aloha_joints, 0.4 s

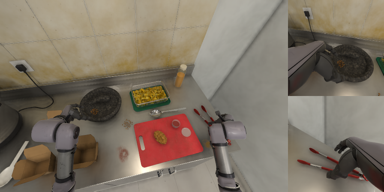R joints 13 18 99 -7 -77 74, 564 -434 66, 38 18 -91, 42 -91 0, 76, tips 15 2 124, 25 93 126, 5 94 125, -11 40 66, -27 37 59. L joints 14 14 119 6 -85 61, 560 322 164, 40 -41 -82, -71 -70 0, 46, tips 15 -5 124, 24 -87 126, 5 -44 74, -11 -40 66, -27 -38 59. Torso joints 460. Base. Head 0 52. Camera 236 0 717, 62 0 -78, 0 -100 0
[0.253, 0.239, 2.082, 0.103, -1.481, 1.072, 0.48, 0.015, -0.005, 0.124, 0.024, -0.087, 0.126, 0.005, -0.044, 0.074, -0.011, -0.040, 0.066, -0.027, -0.038, 0.059, 0.231, 0.316, 1.735, -0.129, -1.349, 1.298, 0.80, 0.015, 0.002, 0.124, 0.025, 0.093, 0.126, 0.005, 0.094, 0.125, -0.011, 0.040, 0.066, -0.027, 0.037, 0.059, 0.460, 0.000, 0.000, 0.000, 0.000, 0.900]

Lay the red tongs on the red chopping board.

[0.252, 0.240, 2.082, 0.104, -1.480, 1.073, 0.48, 0.015, -0.005, 0.124, 0.024, -0.088, 0.126, 0.005, -0.044, 0.074, -0.011, -0.040, 0.066, -0.027, -0.038, 0.059, 0.231, 0.297, 1.704, -0.150, -1.316, 1.301, 0.67, 0.015, 0.009, 0.124, 0.025, 0.090, 0.126, 0.005, 0.089, 0.125, -0.011, 0.040, 0.066, -0.027, 0.037, 0.059, 0.460, 0.000, 0.000, 0.000, 0.000, 0.900]
